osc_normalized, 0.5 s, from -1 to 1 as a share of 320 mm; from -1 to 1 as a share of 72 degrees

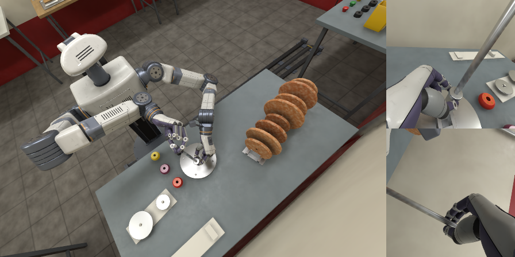R 538 84 1074, 85 -46 -27, 50 85 14, 1, tips 15 39 124, 23 58 125, 6 54 124, -10 41 62, -21 39 56. L 529 137 813, 1 -74 -67, -100 -2 0, 5, tips 15 -34 124, 15 -63 125, 7 -45 63, -10 -43 56, -22 -42 51. Base. Camera 796 65 1634, -45 17 -87, 59 80 -15

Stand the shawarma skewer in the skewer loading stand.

[-0.078, 0.153, 0.010, -0.095, 0.005, 0.072, 0.93, 0.000, -0.007, 0.000, 0.000, 0.000, 0.000, 0.000, 0.007, 0.002, 0.000, 0.000, 0.003, 0.000, 0.000, 0.003, -0.076, 0.044, 0.001, -0.023, 0.002, 0.002, 1.00, 0.004, 0.000, 0.001, 0.000, 0.000, 0.000, 0.000, 0.000, 0.000, 0.000, 0.000, 0.000, 0.000, 0.000, 0.000, 0.000, 0.000, 0.000]
